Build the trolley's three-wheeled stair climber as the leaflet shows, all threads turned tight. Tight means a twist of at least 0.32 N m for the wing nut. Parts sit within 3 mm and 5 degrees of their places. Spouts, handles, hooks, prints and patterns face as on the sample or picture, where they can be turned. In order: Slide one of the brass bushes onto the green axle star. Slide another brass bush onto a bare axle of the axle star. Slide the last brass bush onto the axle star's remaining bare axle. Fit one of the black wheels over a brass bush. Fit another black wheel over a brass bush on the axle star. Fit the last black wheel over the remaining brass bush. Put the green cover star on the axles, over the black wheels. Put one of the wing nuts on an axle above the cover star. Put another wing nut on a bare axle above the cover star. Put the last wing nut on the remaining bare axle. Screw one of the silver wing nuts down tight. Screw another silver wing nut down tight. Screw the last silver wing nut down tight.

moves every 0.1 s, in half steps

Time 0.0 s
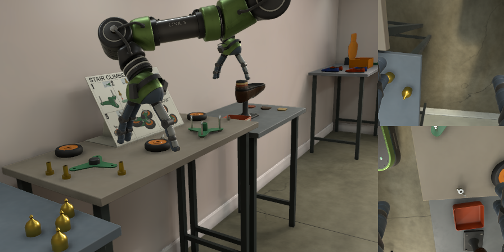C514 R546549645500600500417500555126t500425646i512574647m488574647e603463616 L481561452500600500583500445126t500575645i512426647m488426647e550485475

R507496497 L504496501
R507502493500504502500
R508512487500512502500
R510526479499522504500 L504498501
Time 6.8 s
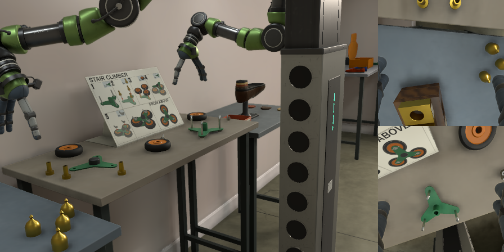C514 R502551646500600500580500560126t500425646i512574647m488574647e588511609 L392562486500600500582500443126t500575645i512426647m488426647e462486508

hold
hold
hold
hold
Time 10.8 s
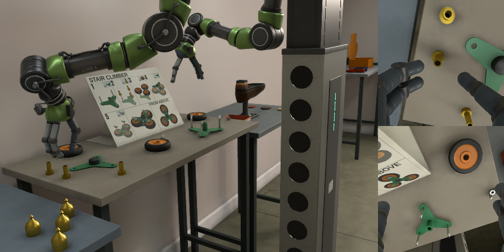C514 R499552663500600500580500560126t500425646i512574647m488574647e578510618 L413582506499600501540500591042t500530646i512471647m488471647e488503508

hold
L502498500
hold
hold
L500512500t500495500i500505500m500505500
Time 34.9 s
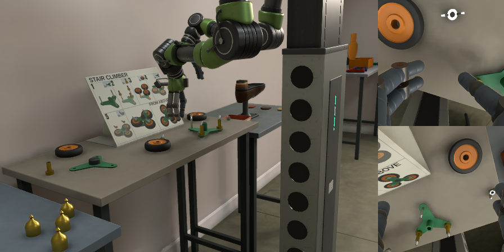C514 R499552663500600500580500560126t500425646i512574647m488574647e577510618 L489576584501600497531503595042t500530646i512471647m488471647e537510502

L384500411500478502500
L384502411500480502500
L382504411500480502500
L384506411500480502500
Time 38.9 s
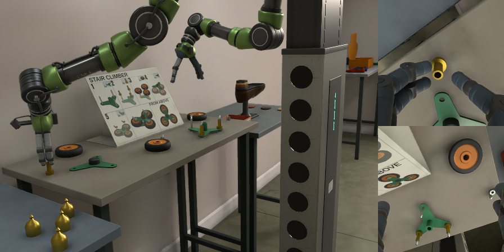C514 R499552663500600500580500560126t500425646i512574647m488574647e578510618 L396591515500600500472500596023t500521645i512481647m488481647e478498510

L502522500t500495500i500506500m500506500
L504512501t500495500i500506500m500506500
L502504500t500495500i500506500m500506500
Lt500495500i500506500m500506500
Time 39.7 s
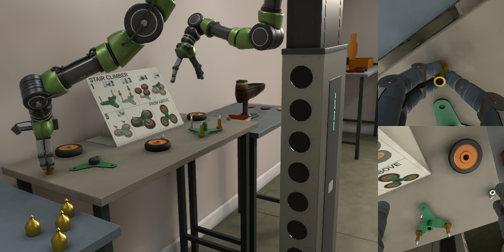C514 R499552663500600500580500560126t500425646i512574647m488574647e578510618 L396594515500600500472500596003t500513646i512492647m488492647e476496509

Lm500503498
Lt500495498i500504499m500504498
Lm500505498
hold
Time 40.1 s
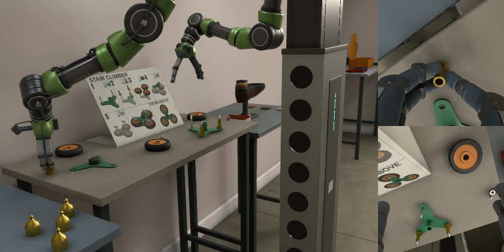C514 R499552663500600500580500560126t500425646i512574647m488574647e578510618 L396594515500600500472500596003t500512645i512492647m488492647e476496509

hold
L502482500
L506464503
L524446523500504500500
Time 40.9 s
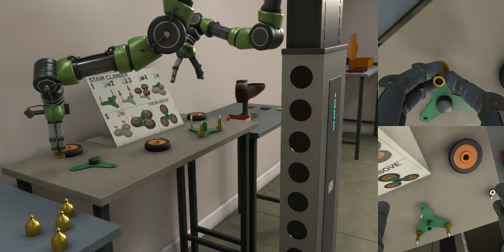C514 R499552663500600500580500560126t500425646i512574647m488574647e578510618 L405584525500600500476500597003t500512645i512492647m488492647e493505514

L599466602500508500500
L601472604500508500500
L601474602500508500500
L601476602500510500500
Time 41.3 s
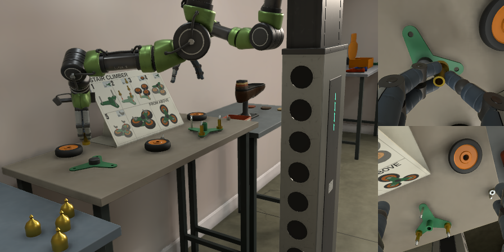C514 R499552663500600500580500560126t500425646i512574647m488574647e578510618 L421579541499600499481501598003t500512645i512492647m488492647e510510518

L601478602
L601480602502508500500
L601480604502508500500
L601480602500510498500
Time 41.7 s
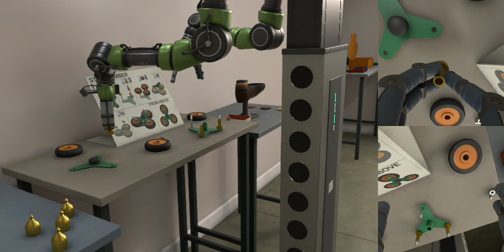C514 R499552663500600500580500560126t500425646i512574647m488574647e577510618 L437575558499600499485501599003t500512645i512492647m488492647e523511518

L599482602500508498500i500504498m500503499
L599482602500508498500
L601484602502508500500
L601484604502508500500
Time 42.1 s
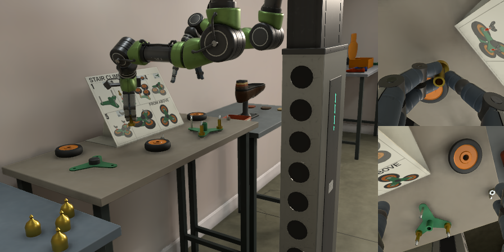C514 R499552663500600500580500560126t500425646i512574647m488574647e577510618 L452573575499600498490502599003t500512645i512493647m488492647e529511515

L601486604502508500500
L601486602502508500500
L601488602502508498500
L601488602502508498500
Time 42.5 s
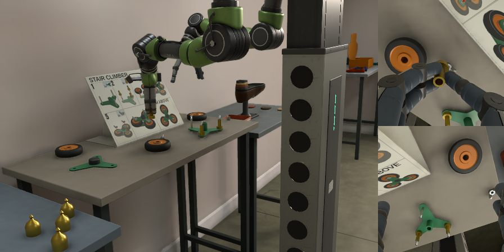C514 R499552663500600500580500560126t500425646i512574647m488574647e577510618 L469571591499600498494502600003t500512645i512493647m488492647e530511513

L601488604500510498500
L601490604500510500500
L601492604500510500500
L603496605502510500500
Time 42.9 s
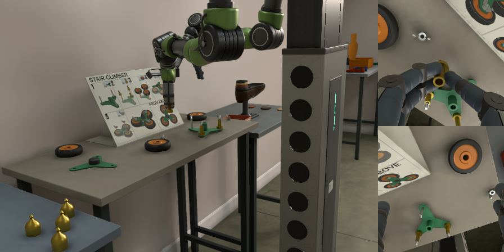C514 R499552663500600500580500560126t500425646i512574647m488574647e577510618 L484569608499600498500502600003t500512645i512493647m488492647e527511516

L601500602502510498500
L595510593500510498500
L580522582500508498500
L555532555
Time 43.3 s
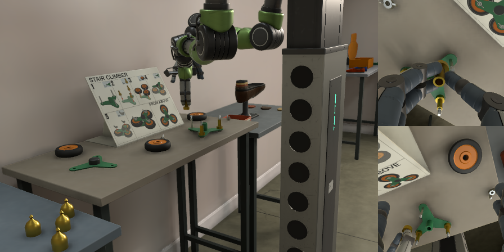C514 R499552663500600500580500560126t500425646i512574647m488574647e577510618 L500571624499600498505502600003t500512645i512493647m488492647e524511525

L529536528502504500500
L513528508
hold
hold
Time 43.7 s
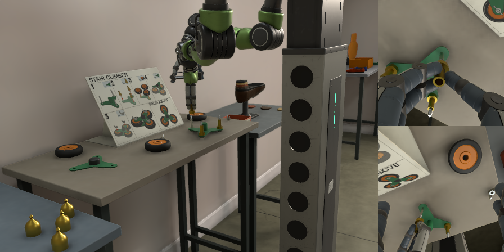C514 R499552663500600500580500560126t500425646i512574647m488574647e577510618 L503576628499600498507502600003t500512645i512493647m488492647e524511528

hold
hold
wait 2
L499500496
hold
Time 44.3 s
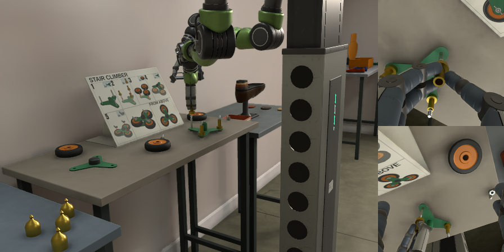C514 R499552663500600500580500560126t500425646i512574647m488574647e577510618 L503576628499600498507502600003t500512645i512493647m488492647e524511527

hold
hold
hold
L498502500496500497500
L496504501493500497500
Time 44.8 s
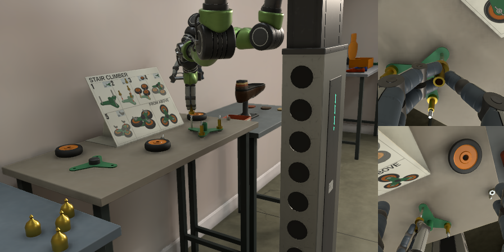C514 R499552663500600500580500560126t500425646i512574647m488574647e577510618 L503576627499600498507502600003t500512645i512493647m488492647e524511528

L495506503
L498506502
L500510500
L500512498
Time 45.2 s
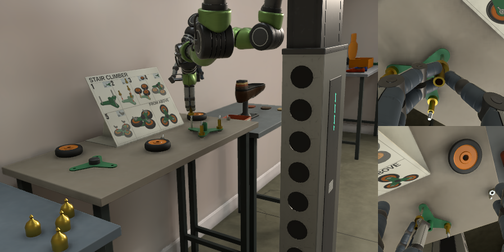C514 R499552663500600500580500560126t500425646i512574647m488574647e577510618 L502578628500600495507505600003t500512645i512493647m488492647e523510530

L502524498
L502536498
L502546498
L500548498
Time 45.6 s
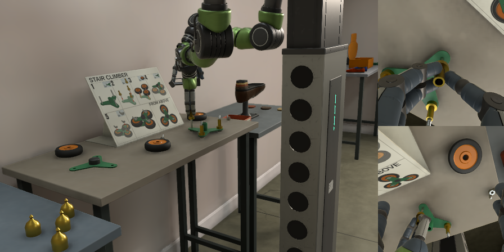C514 R499552663500600500580500560126t500425646i512574647m488574647e577510618 L502583628500600495507505600003t500512645i512493647m488492647e523510531

L500544498
L500538498
L500530498
L503522496
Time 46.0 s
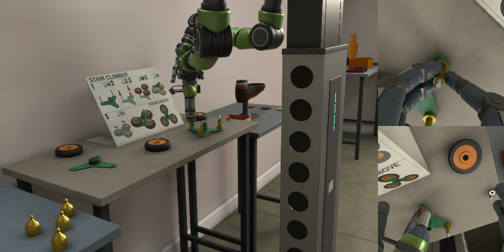C514 R499552663500600500580500560126t500425646i512574647m488574647e577510618 L502589628500600495507505600003t500512645i512493647m488492647e522510533

L502514498
L502508498
L500504498
hold
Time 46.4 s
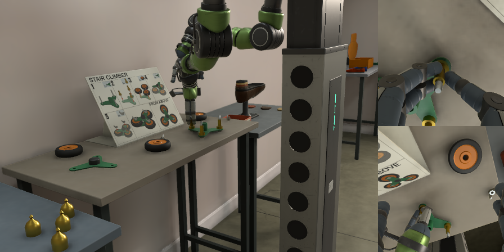C514 R499552663500600500580500560126t500425646i512574647m488574647e577510618 L503592628500600495507505600003t500512645i512493647m488492647e522510533

hold
hold
Lt500498499i500501499m500502499
Lt500499500i500501500m500501500
Lt500502500i500499500m500498500
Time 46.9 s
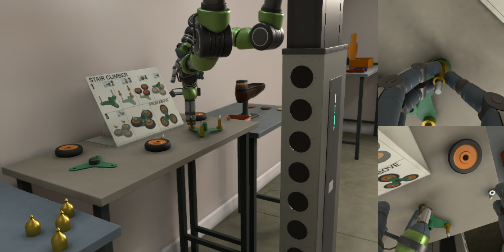C514 R499552663500600500580500560126t500425646i512574647m488574647e577510618 L502592628500600495507505600003t500512645i512492647m488492647e522510533

Lt500503500i500497500m500497500
Lt500504500i500496500m500496500
Lt500508500i500490500m500490500
Lt500515500i500483500m500483499
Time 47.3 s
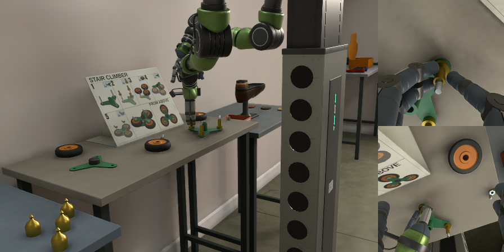C514 R499552663500600500580500560126t500425646i512574647m488574647e577510618 L502592628500600495507505600013t500517646i512487647m488487647e522510533

Lt500521500i500477500m500477499
Lt500525500i500474500m500474500
Lt500526500i500473500m500473500
Lt500527500i500473500m500473500
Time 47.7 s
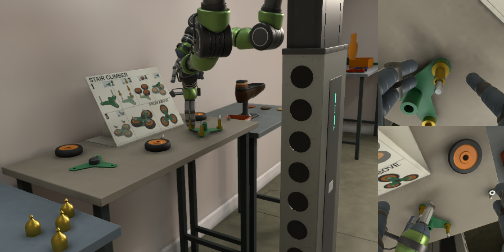C514 R499552663500600500580500560126t500425646i512574647m488574647e577510618 L502592628500600495507505600070t500545646i512459647m488458647e522510533

Lt500526499i500472499m500473499
Lt500522499i500479500m500480500
Lt500513499i500485499m500486499
Lm500492500
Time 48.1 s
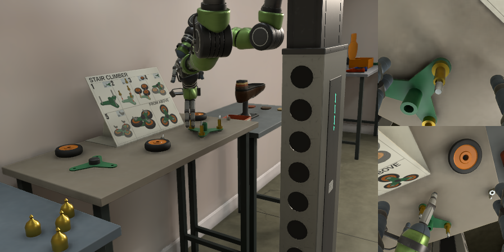C514 R499552663500600500580500560126t500425646i512574647m488574647e577510618 L502592628500600495507505600124t500572646i512431647m488431647e522510533

hold
L500490498m500499500
L500474498
L501450496
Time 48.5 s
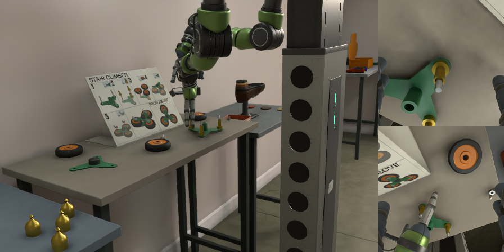C514 R499552663500600500580500560126t500425646i512574647m488574647e577510618 L502590628500600495507505600126t500575645i512426647m488426647e522510533

L499428494
L491422470500498500500
L476434432500494500500
R500494492 L461452395500490500500
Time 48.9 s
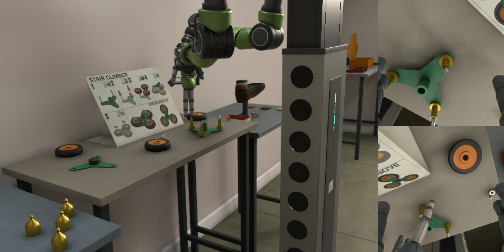C514 R499552663500600500580500560126t500425646i512574647m488574647e577510618 L501579624500600495506505600126t500575645i512426647m488426647e524511527

R495488481500498500500 L448470374500488500500
R490488455500496500500 L439480367502488500500
R481498425500492500500 L435486368502490500500
R474514400500490500500 L431490369500490500500
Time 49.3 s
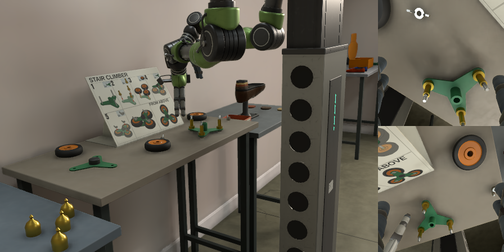C514 R497551658500600500579500561126t500425646i512574647m488574647e578510616 L492575604501600497499503600126t500575645i512426647m488426647e529511511

R469526384500490500500 L426494372500490502500
R468534378500490500500 L419496377500490502500
R467540374500492502500 L413498380500488502500
R469544374500492502500 L407500385500488502500
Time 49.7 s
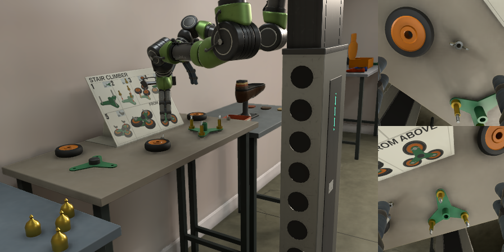C514 R492555639500600500575499566126t500425646i512574647m488574647e581511612 L479574584501600497494503600126t500575645i512426647m488426647e537510505

R468546376500492502500 L400500392500488502500
R468546376500492502500 L395502397500488502500
R468548376498492500500 L388502404500488502500
R468550376498490500500 L380504413500488502500
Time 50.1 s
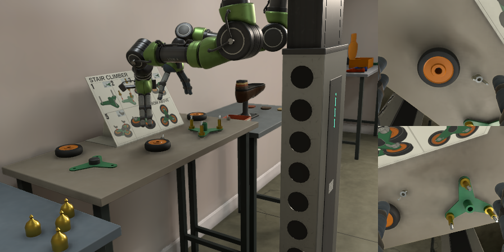C514 R486563619500600501572499569126t500425646i512574647m488574647e582511609 L462575568501600498487502599126t500575645i512426647m488426647e539510510

R468550378498490502500 L374506424500488500500
R468550378500492502500 L368506435500486500500
R468550378500492502500 L364508446500486502500
R470550376500492502500 L361508460500486502500
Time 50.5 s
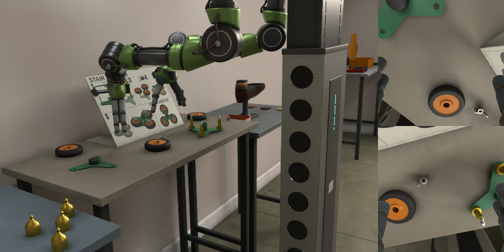C514 R480571600500600500569499572126t500425646i512574647m488574647e579511608 L441576557501600499480502598126t500575645i512426647m488426647e526511517

R470552378498492502500 L358510476500486502500
R470550378498490502500 L357512492502486502500
R471550383498490502500 L357516506502486502500
R474542398500490500500 L362520521502486502500
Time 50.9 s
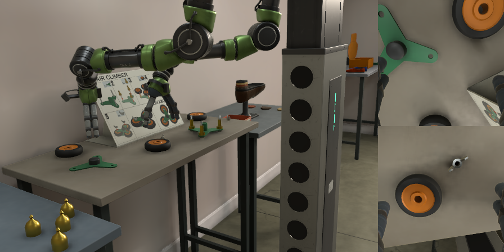C514 R475580580500600500565500576126t500425646i512574647m488574647e571510605 L418579554501600500472501596126t500575645i512426647m488426647e506509521

R482534421500492500500 L367522534500484502500
R490520447 L389526540500486502500
R497510473 L420526538500490502500
L454522526502494502500
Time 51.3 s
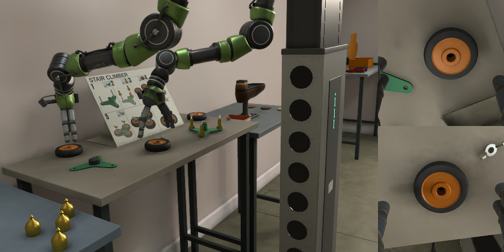C514 R472585569500600501562499578126t500425646i512574647m488574647e565508602 L398583560501600500465501594126t500575645i512426647m488426647e485501526

L481514515
hold
L502500502
hold
